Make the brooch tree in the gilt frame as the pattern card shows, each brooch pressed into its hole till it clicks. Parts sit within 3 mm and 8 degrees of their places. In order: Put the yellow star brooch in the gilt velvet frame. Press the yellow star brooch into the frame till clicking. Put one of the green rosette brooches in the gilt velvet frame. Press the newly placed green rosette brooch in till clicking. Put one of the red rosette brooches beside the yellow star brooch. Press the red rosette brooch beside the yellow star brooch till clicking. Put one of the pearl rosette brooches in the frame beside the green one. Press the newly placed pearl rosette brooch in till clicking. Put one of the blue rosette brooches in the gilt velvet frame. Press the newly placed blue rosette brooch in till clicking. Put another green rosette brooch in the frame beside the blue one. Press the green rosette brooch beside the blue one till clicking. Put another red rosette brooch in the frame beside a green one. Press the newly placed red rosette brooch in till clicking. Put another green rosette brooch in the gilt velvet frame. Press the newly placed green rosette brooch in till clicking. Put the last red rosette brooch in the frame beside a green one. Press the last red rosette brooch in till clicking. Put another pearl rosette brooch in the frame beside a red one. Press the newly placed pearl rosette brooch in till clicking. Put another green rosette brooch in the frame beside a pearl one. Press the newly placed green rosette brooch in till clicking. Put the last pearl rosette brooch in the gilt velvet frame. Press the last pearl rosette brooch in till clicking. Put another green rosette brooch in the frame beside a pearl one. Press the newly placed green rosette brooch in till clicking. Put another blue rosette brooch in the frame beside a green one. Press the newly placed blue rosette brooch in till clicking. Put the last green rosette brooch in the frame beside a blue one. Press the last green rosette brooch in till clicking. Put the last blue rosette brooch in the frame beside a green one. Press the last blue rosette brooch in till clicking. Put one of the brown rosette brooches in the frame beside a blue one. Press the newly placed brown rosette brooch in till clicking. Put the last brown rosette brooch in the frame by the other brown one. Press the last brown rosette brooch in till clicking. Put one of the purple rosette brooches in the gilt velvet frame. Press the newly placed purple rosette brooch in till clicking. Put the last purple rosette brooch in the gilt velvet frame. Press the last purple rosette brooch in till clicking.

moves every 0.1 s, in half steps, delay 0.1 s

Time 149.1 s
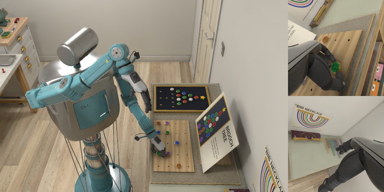C541 R489692466500600500561500420096t515488623i521606624m504606625e416687483 L512844512500600500420500560017t517476607i517432608m506457574e466800595

Lt500502500i500501500
Lt500499499i501502499m500500499
Lt500497498i501504498m500500497
Lt500496499
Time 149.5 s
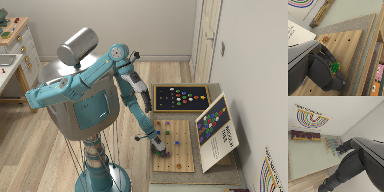C541 R489693466500600500561500420096t515488623i521606624m504606625e416687483 L512844511500600499420500560016t517476606i518434607m506457573e466800594

Lt500495499i500506499m500500497
Lm500500497
L499496502m500500497
L499488502m500500497
